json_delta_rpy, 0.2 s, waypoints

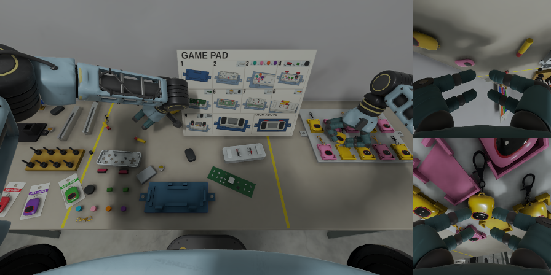R 455 -462 790, -24 17 -96, -57 -82 0, 28, tips 18 -22 108, 19 22 109, -19 21 108, -19 -20 108. L 543 211 841, 34 60 -72, -87 49 0, 17, tips 19 17 109, 19 -17 109, -19 -16 110, -19 16 109. Base. Head 0 56. Camera 125 -1 1318, 56 0 -83, 0 -100 0

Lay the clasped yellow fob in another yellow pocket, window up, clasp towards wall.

{"right": {"position": {"x": -1.1, "y": -4.9, "z": -0.1}, "rotation": {"roll": -0.4, "pitch": 0.1, "yaw": 7.1}, "grip": 0.23, "thumb": {"thumb_x": 0.0, "thumb_y": 0.2, "thumb_z": -0.1}, "index": {"index_x": 0.0, "index_y": -1.0, "index_z": -0.8}, "middle": {"middle_x": 0.0, "middle_y": 0.1, "middle_z": 0.7}, "ring": {"ring_x": 0.0, "ring_y": -0.6, "ring_z": 0.9}}, "left": {"position": {"x": 0.2, "y": -0.1, "z": -0.1}, "rotation": {"roll": 0.0, "pitch": -0.1, "yaw": 0.1}, "grip": 0.15, "thumb": {"thumb_x": 0.0, "thumb_y": -0.1, "thumb_z": -0.1}, "index": {"index_x": 0.0, "index_y": 0.3, "index_z": 0.0}, "middle": {"middle_x": 0.0, "middle_y": -0.1, "middle_z": -0.1}, "ring": {"ring_x": 0.0, "ring_y": 0.0, "ring_z": 0.2}}, "base": {"forward": -0.1, "left": -0.2, "turn_left": 0.0}, "head": {"pan": -0.1, "tilt": -0.1}}
